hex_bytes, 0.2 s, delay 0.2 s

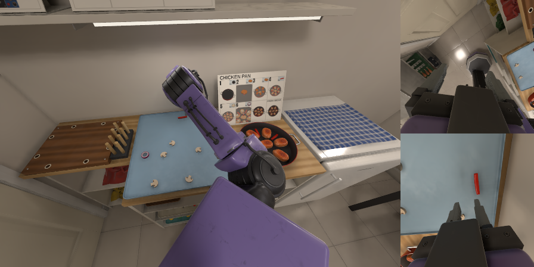R -84 531 650, 0 100 -1, -24 1 97, 34. L -545 206 -80, 0 100 0, 58 0 81, 94. Base. Head -54 49. Camera 612, 0 75 66, 100 0 0

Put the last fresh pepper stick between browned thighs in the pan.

806816867800800800A49800800800800800800000800800800800800
